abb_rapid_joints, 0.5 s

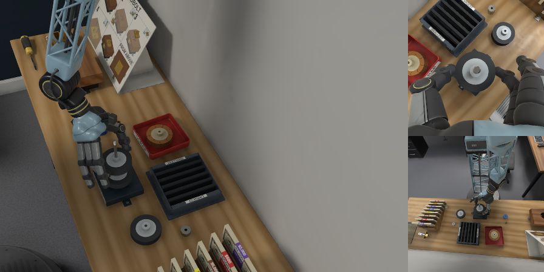R joints -6 58 11 135 56 -47 100, 524 -7 927, 34 -42 -84, -78 -62 -1, 83, tips 0 -56 176, 30 95 177, 0 51 178, -30 96 176. Torso joints 743. Camera 297 -812 1944, 37 57 -74, 89 -45 9
MoveAbsJ [-5.5,57.8,10.6,135.5,55.6,-47.1,100.4], vmax, fine, tool0;
g_MoveTo 83.4;
Set_thumb [0.0,-56.0,176.2];
Set_index [30.3,94.8,176.6];
Set_middle [0.0,50.7,178.2];
Set_ring [-30.3,95.8,175.8];
Set_torso [743.1];

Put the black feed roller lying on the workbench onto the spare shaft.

MoveAbsJ [-5.2,59.5,10.6,134.7,54.2,-47.8,101.5], vmax, fine, tool0;
g_MoveTo 83.1;
Set_thumb [0.0,-57.1,176.2];
Set_index [30.3,94.8,176.7];
Set_middle [0.0,51.3,178.7];
Set_ring [-30.3,95.5,175.9];
